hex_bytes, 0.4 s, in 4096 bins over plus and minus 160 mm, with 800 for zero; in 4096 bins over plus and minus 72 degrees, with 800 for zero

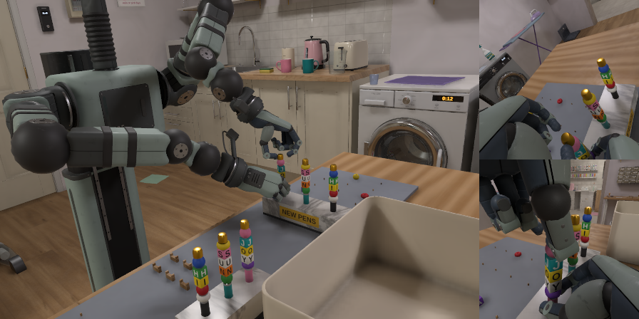R 69 343 768, 46 67 59, 79 0 -61, 1, tips 14 29 104, 14 47 105, 6 38 53, -8 36 47. L 74 269 772, 7 97 -25, -96 0 -28, 12, tips 14 -22 90, 14 -56 91, 5 -36 62, -8 -34 55. Base. Camera 410, -3 32 95, 100 8 0

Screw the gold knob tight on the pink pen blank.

8037FF803800800800FFF80080080080080080080080080080080080082482380A7FC8037FBDCE7FF8358147F97F38197FF80081580080F814800800800
